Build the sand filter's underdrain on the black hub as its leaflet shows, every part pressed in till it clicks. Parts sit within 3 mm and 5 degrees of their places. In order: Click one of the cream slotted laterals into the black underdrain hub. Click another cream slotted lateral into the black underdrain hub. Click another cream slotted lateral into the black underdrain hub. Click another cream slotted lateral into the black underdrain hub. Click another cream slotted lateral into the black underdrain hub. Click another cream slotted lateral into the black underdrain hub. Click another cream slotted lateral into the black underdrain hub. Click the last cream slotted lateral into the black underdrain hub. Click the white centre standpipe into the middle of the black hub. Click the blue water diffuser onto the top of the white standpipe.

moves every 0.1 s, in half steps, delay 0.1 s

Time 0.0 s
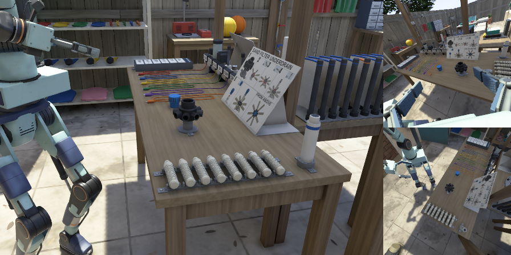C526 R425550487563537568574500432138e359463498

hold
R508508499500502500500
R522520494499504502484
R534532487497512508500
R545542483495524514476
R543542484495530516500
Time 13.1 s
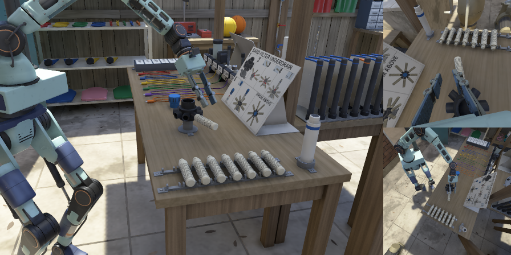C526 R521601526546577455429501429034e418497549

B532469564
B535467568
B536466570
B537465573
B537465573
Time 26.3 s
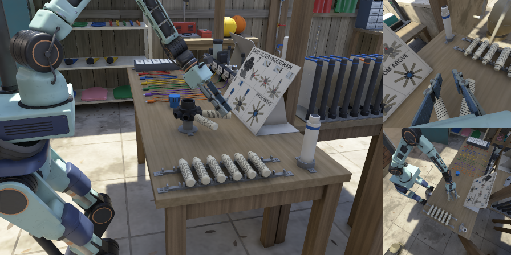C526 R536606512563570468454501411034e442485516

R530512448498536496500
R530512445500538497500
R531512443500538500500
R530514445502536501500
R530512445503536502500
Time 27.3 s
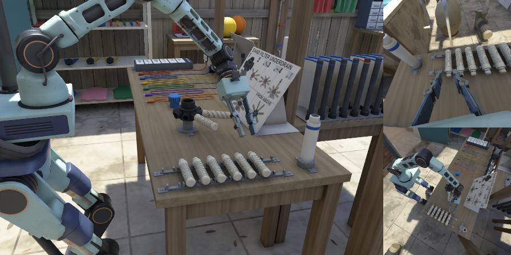C526 R552613483526573437407500462034e468506507

R522524452508522503500
R515524466504512501500
R505518484
hold
R500500497
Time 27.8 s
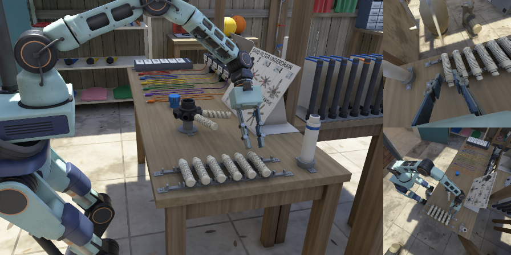C526 R556618474515577438403500476034e476515499

hold
hold
R503512490e501508506
R504524478
R505538469
R507544463498500499500
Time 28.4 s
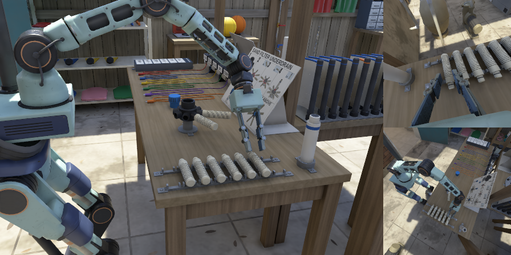C526 R557621471516577438403501476034e476517499

R506538467
R504524481
R501510491
hold
hold
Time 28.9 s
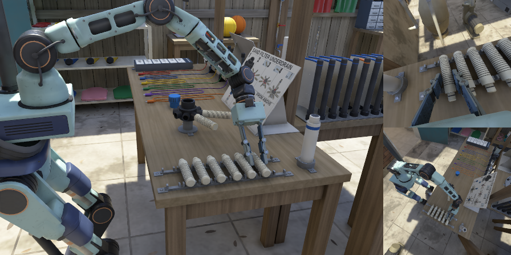C526 R558629464516576437403501476034e479522497

R500500500500500500466
hold
hold
hold
hold
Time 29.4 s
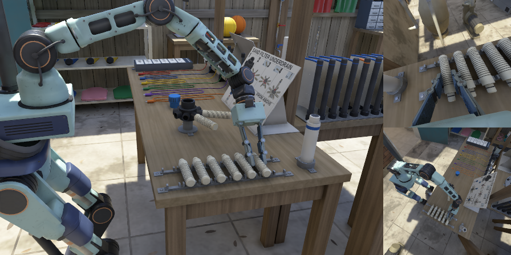C526 R558629464516576437403501476027e479522497

hold
hold
hold
R500482500
R499460504500498500500
R494438523500492500500
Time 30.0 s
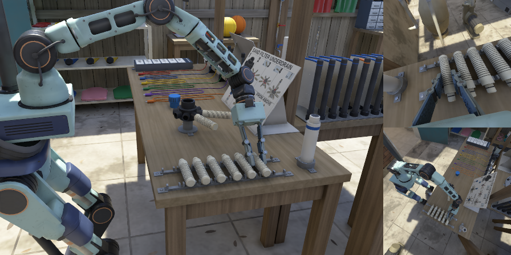C526 R558628464516576437403501476026e479521497

R487428542497486500500
R483440554496478499500
R482460556494468498500
R484474553492464497500
R485478551492464497500
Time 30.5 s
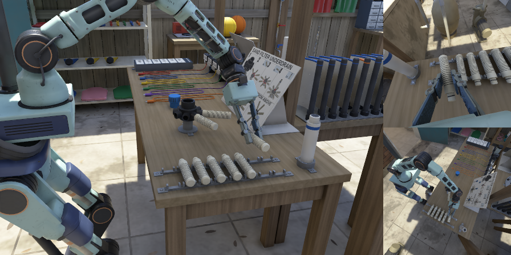C526 R555613475528574439409501459026e469505502

R485480551494466498500
R485480551496464499500
R484482550497464498500
R485482551497464498500
R484482553497464498500
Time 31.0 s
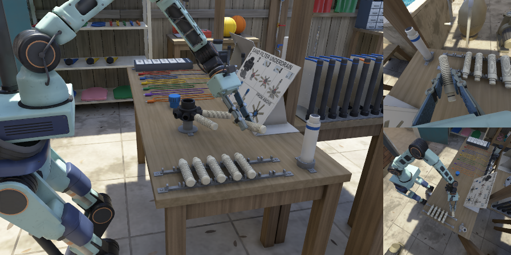C526 R550607489550570449428500431026e458495509

R484484553497462498500e452476529
R484486553498462496500e452480529
R483488554500464497500e456480523
R483490554500464500500e463482517
R483494554500462500500e467484511
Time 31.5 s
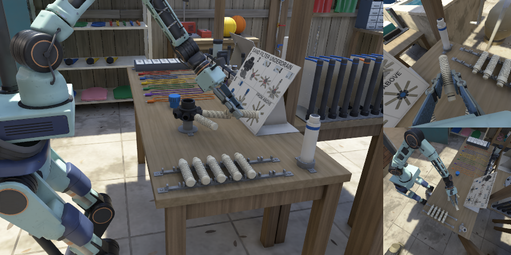C526 R546603504566568468457500410026e445488516

R482496556500462500500e479482495
R481498553499464502500
R483500554499464504500
R482504556501462506500e526476437
R482504556502462504500e535478424
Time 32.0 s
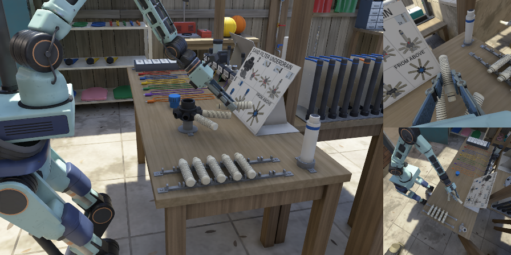C526 R541602518572569492490499401026e441483513

R483502554500462503500e536484427
R482504556501462506500e534492433
R485504555501462506500e533496437
R483506554500462507500e530502445
R483508554498462506500e529506449
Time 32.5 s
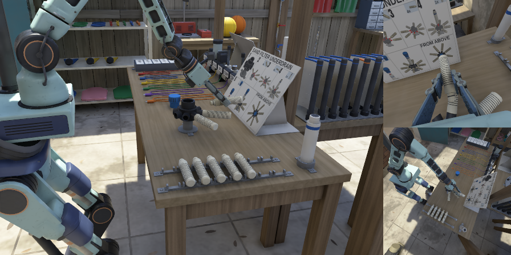C526 R535604533568572517525500403026e450479496

R481512558498462506500e529510459
R478518558498464506500e530516472
R475534551499470504500e535526486
R475550541499478504500
R481548523500488503500
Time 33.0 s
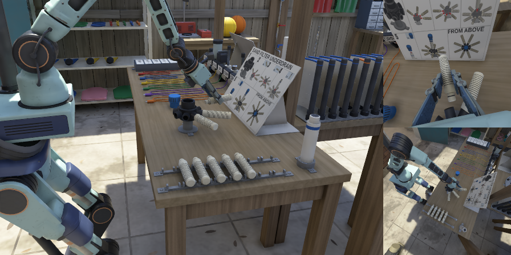C526 R529608548555576535555499416026e457483488

R489534505500496500500
R495518496
hold
hold
hold
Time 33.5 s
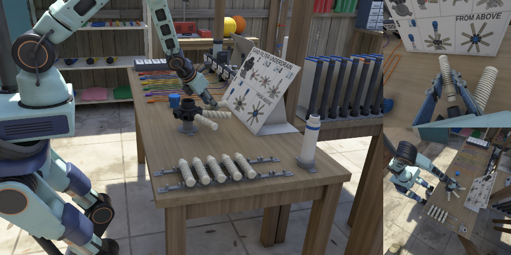C526 R527616551552576538559500419026e463488488

R494498498
R491496496
R486496492
R483498490
R482500487
R482500487
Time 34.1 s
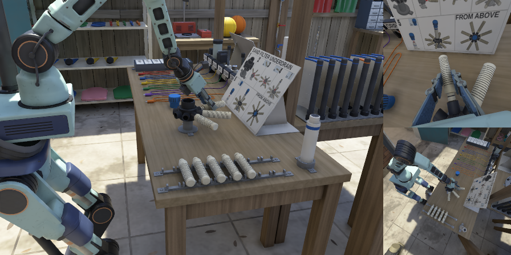C526 R524616549552576538559500419026e462487487

R481500486
R487500491
R494500495
hold
hold
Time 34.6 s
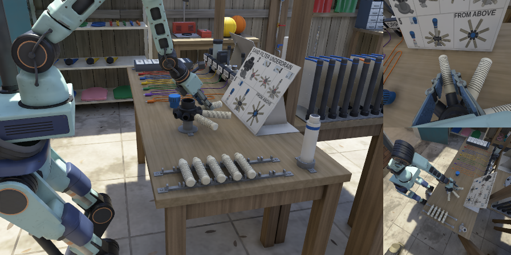C526 R521616547553576538559500419026e461486484

R485500489
R479500485500500500500
R471500479
R464500474
R461500472
R463500473
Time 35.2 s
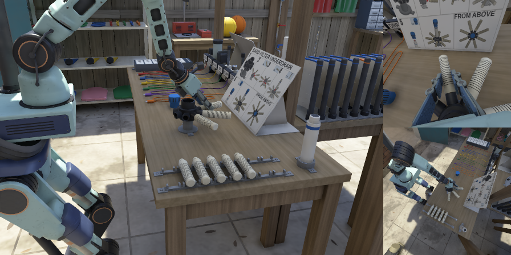C526 R521616547554574539559499419026e462486483

R476500482
R490500493
R498498499
R505498504
R505498504
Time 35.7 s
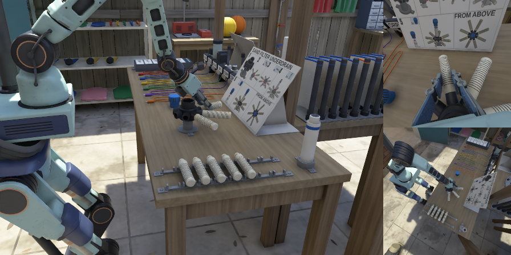C526 R521616547554575539559499420026e462486484

hold
hold
R505500504500500500510
R505500504500500500508
R503500502
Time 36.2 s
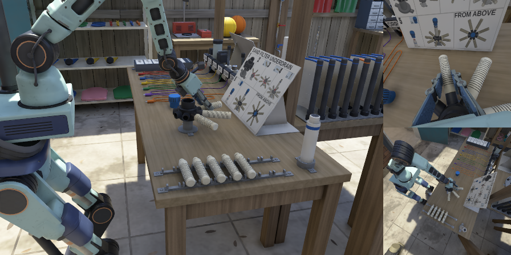C526 R521616547553576538560499420028e462486484

hold
R500490500
R500476500
R504458488500504500500
R512444467498512499500
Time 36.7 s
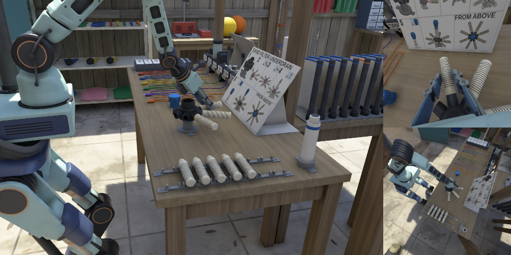C526 R521613547553576538559499420034e460484484

R515450452500520497500e450460508
R516476450498528496500e460476528
R516496455496534495500e471490543
R515502459495536494500e478498551
R514504461494538495500
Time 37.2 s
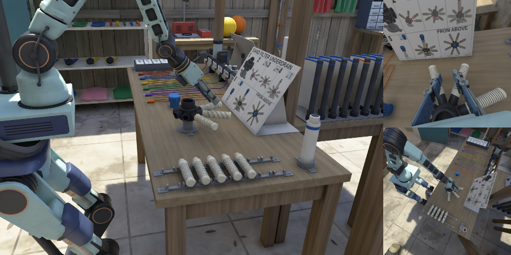C526 R525604536561575526542497409034e450477488

R512506459495538496500
R512506459495538496500
R512506459495536496500
R513506462495536496500
R512506459495536496500
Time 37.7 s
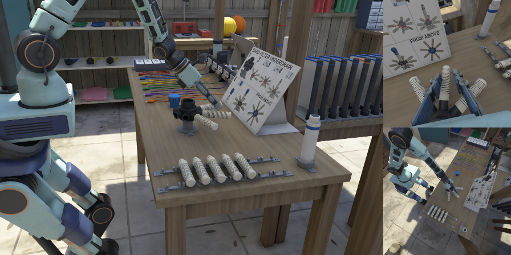C526 R529605525569573500508493401034e446478500

R510508458496536499500
R512506459497538500500
R512508459498538499500
R510508458498536499500
R513506455498536499500
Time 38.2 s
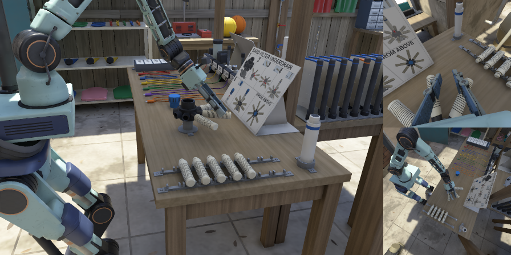C526 R532607514565571474474490404034e448483506

R513506455500536500500
R512508457502536501500
R512508457502536501500
R513508455502536501500
R513508455503536500500
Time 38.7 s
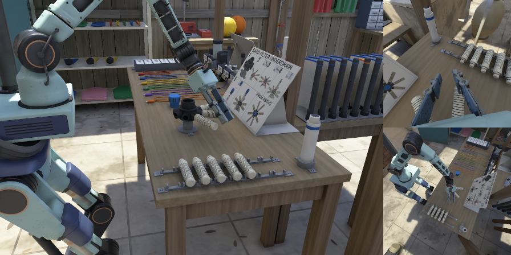C526 R536609502552572454443490419034e455489506

R514506453504536498500
R512508452504536498500
R512508452507536497500
R514508453507536497500
R515508452505536496500
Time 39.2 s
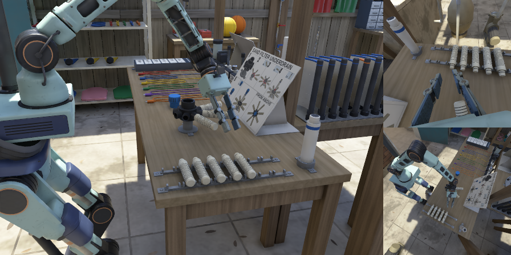C526 R539611489535574442418493443034e463495502

R514512451506534495500
R516514447506532495500
R517518443506530495500
R515524449505522496500
R510524465501510498500
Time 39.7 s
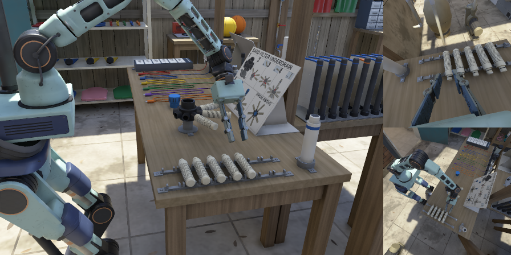C526 R543615475518576438404500471034e470502496

R505516484
R501506496
hold
hold
hold
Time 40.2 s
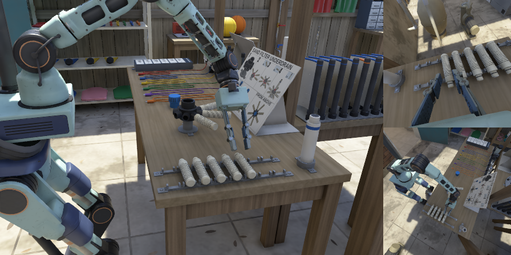C526 R545618470516577438403500475034e473505494

R501512491500502500500
R504526481
R508540469
R509544464
R507536470
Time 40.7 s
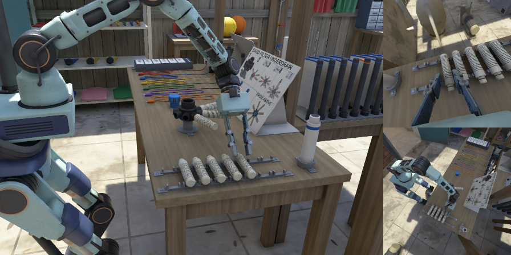C526 R546623467515577438403500476034e475508493

R507522480
R503510490
hold
R499500502
R500498503501500498466
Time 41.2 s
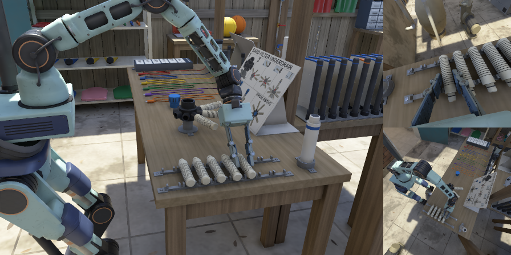C526 R547629462515577438403500476034e477512491

hold
R500500500
hold
hold
hold
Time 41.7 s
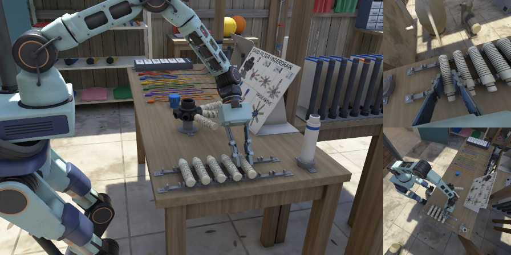C526 R547629462516577438403501476027e477512492

hold
hold
R500482500
R499460502499498502500
R496428512499494502500
R492408521500488503500
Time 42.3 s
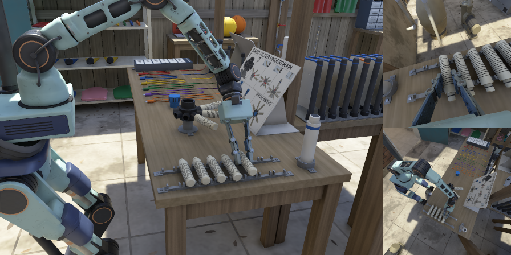C526 R547624462516577438403501476026e476509491

R488406533502478504500
R486422537501468506500
R486438539498464506500
R487448538498462506500
R488456541498462506500
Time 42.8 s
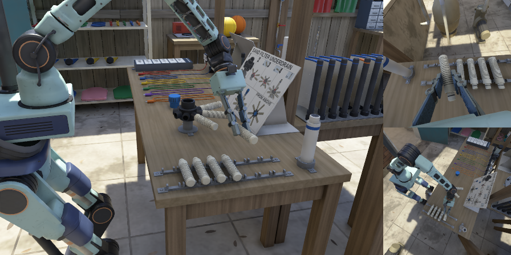C526 R544603471528578443411498454026e463489489

R486460544498462506500
R484468550498462506500
R482476552498464506500
R481480553498464506500
R480484555499462504500
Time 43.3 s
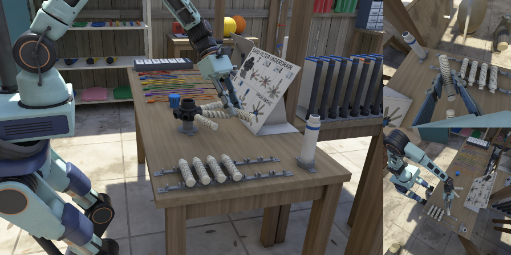C526 R539593483542579455434492425026e452478488

R480492555500462503500
R482496556499462502500
R481498558499462502500
R479500556499462502500
R480500555499462502500
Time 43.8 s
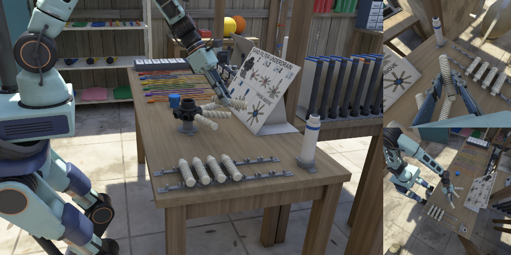C526 R534591498554579471465489407026e444472487

R480500555499462502500
R481500553500462500500
R481500553500462500500
R480500555502460501500
R480500555502460501500
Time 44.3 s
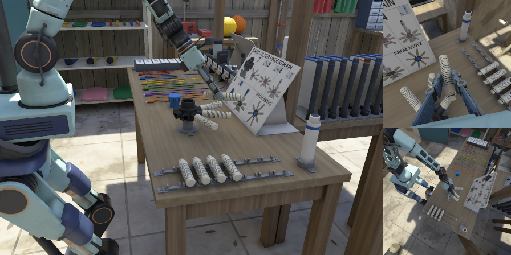C526 R528591513560579491500488401026e439469487

R481500550502462501500
R482498552503462500500
R481498550503462500500
R481500550503462500500
R481500550503462500500
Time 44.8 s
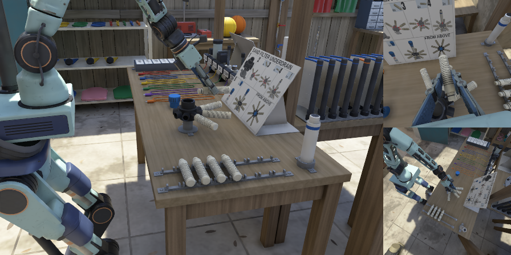C526 R523590527559579514536489407026e436468485

R481502550504462501500
R481504550504462501500
R482504549504462501500
R482506549506460502500
R482508549505460504500
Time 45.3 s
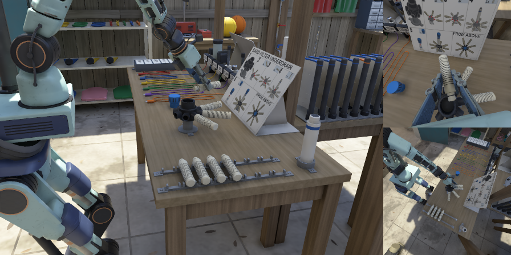C526 R517591541550579536567492426026e442469477

R485512548506460502500
R483516547506462502500
R484520543506462502500
R482528542505462504500
R482538542505462504500
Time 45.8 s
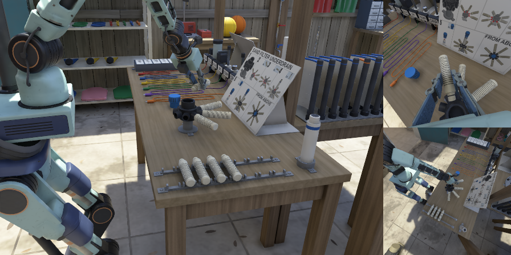C526 R512595554531578554589496455026e455478467

R482548542503464502500
R483564534503470502500
R484576523503478502500
R490564507502488501500
R495540496
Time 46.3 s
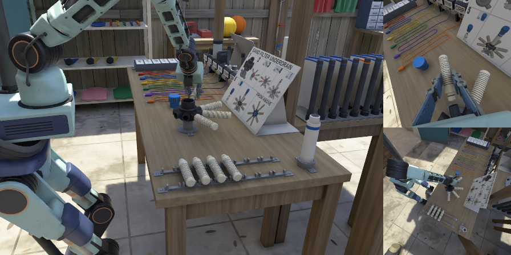C526 R507610563511577563599500484026e471495465

R498518496
hold
hold
hold
R497498493
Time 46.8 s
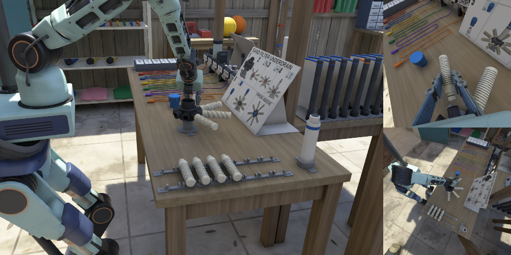C526 R507616563510577563599500485026e474499464

R497498488
R496498482
R497498480
R495500479
R496500478
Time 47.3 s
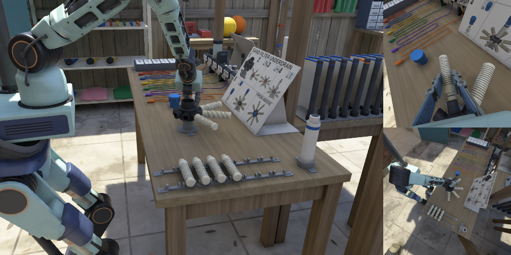C526 R506615560510577563599500485026e473498461

R496498478
R499500484
R499500492
R499500492497500500500
hold
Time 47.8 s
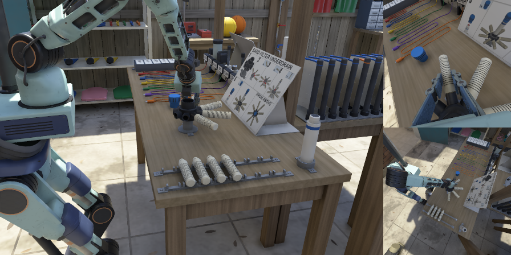C526 R505615556510577563599500485026e473498457

hold
R497500483500500500500
R496500475
R494500464
R493500455
